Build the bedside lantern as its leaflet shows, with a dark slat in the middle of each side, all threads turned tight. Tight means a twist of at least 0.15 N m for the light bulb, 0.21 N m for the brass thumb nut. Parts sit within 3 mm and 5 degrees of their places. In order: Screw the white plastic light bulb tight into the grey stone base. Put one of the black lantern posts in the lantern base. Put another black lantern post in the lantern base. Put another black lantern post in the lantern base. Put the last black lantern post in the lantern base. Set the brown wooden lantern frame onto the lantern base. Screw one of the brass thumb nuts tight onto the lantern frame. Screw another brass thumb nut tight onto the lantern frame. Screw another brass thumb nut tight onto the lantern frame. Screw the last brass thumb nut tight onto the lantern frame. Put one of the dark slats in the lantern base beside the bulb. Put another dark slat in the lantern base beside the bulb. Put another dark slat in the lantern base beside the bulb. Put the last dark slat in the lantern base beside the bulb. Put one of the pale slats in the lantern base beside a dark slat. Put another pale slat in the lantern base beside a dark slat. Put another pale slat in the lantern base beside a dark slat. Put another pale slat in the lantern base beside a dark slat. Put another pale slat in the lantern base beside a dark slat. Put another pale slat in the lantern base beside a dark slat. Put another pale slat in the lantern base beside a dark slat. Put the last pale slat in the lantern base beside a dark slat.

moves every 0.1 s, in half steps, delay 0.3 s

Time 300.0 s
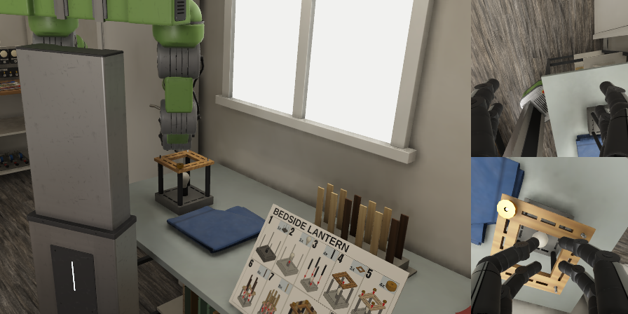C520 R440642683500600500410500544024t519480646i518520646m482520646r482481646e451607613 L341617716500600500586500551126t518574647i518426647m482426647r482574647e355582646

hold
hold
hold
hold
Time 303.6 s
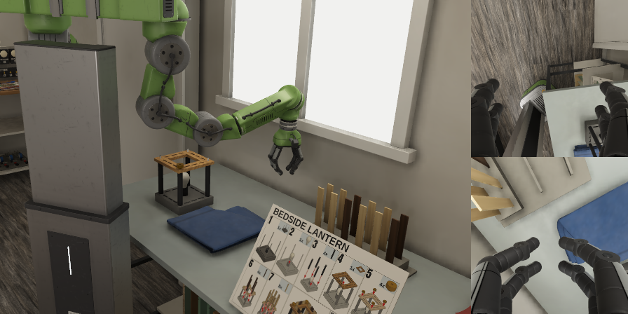C520 R546642628500600501403500474024t519480646i518520646m482520646r482481646e476599602 L330617730501600500585500553126t518574647i518426647m482426647r482574647e345582660

R526500370499484498500
R530498372499484498500
R534498374497484500500
R537498374497484500500
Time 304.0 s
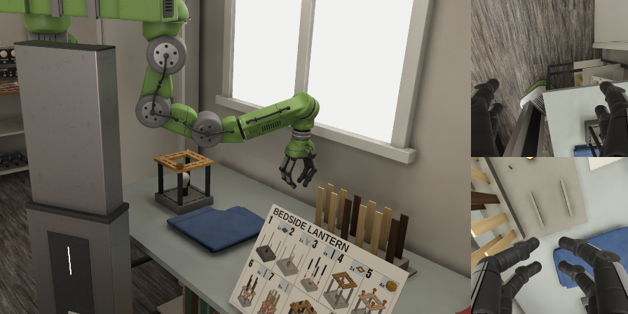C520 R553642600500600501408500461024t519480646i518520646m482520646r482481646e478597594 L330617730501600500585500553126t518574647i518426647m482426647r482574647e345582660

R538498375499486498500
R539500377499486498500
R536514388499488498500
R531528407499490498500
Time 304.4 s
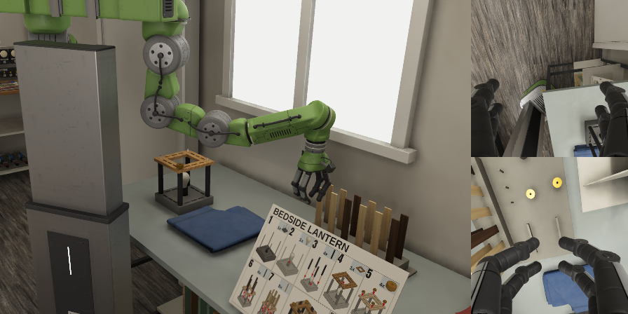C520 R561642569500600501414500449024t519480646i518520646m482520646r482481646e488592582 L330617730501600500585500553126t518574647i518426647m482426647r482574647e345582660

R519548442
R506560479497498497500
R500566500
R500566503499500498500
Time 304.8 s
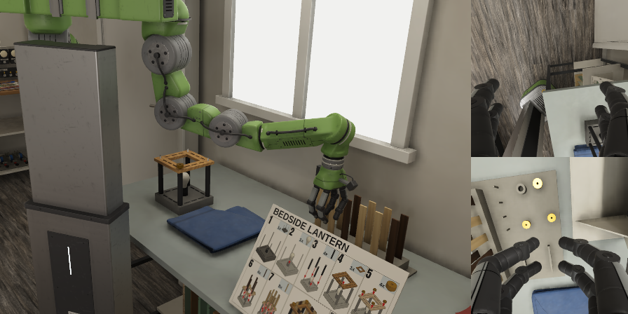C520 R568645548499600501418500443024t519480646i518520646m482520646r482481646e496590574 L330617730501600500585500553126t518574647i518426647m482426647r482574647e345582660

R498568501
R498566501
R497566500
R499564498
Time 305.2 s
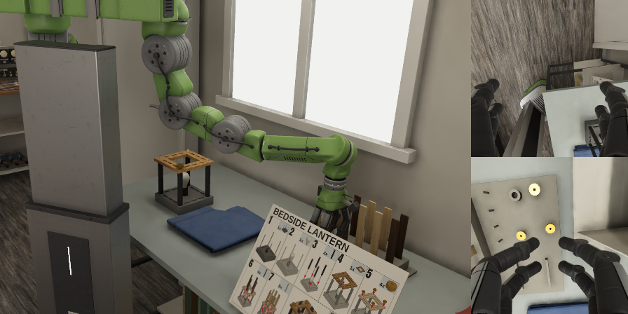C520 R569660545499600500419500442024t519480646i518520646m482520646r482481646e497594573 L330617730500600500585500553126t518574647i518426647m482426647r482574647e345582660

R499556498
R499544498
R497524500
hold
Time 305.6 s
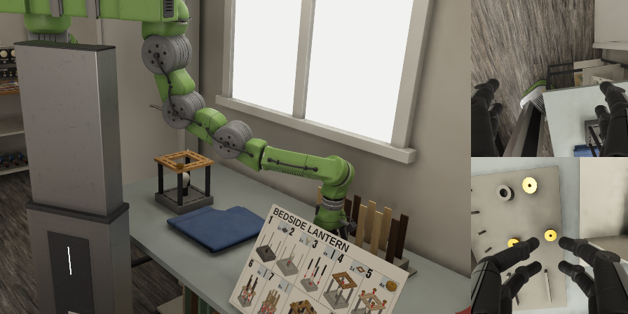C520 R569674545499600500419500442024t519480646i518520646m482520646r482481646e498598573 L330617730500600500585500553126t518574647i518426647m482426647r482574647e345582660

hold
R499498498
hold
R499502498
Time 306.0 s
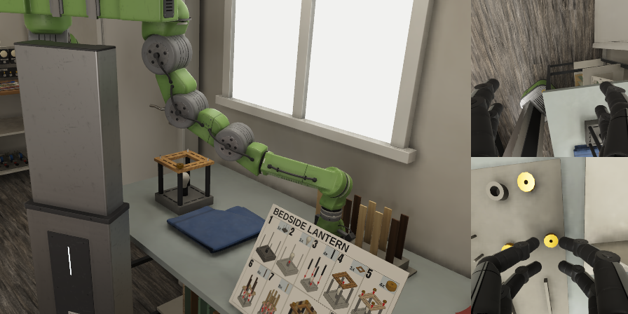C520 R569681545500600500419500442024t519480646i518520646m482520646r482481646e499599572 L330617730500600500585500553126t518574647i518426647m482426647r482574647e345582660

R496518498
R494536500
R493550498
R494554500
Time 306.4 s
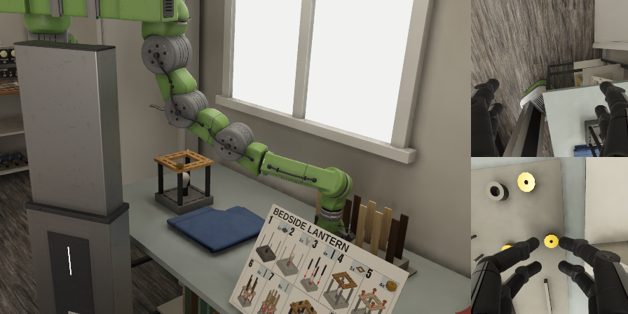C520 R569681545500600500419500442024t519480646i518520646m482520646r482481646e499599572 L330617730500600500585500553126t518574647i518426647m482426647r482574647e345582660

R494548500
R497534500t500502500i500498500m500498500r500502500
R499516498t500504500i500496500m500496500r500504500
R497504497t500504500
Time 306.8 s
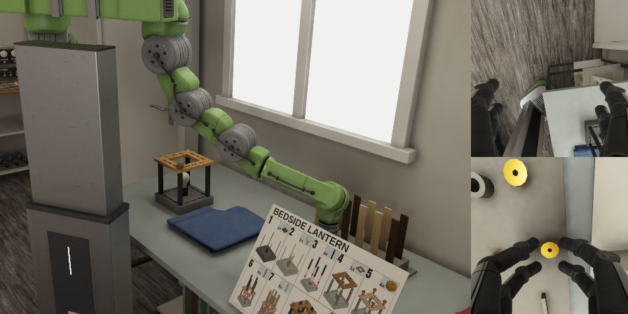C520 R568694546500600500419500442024t519480646i518520646m482520646r482481646e502600571 L330617730500600500585500553126t518574647i518426647m482426647r482574647e345582660

Rt500504500i500496500m500496500r500504500
R497498500t500504500i500496500m500496500r500504500
Rt500504500i500496500m500496500r500504500
Rt500504500i500496500m500496500r500504500
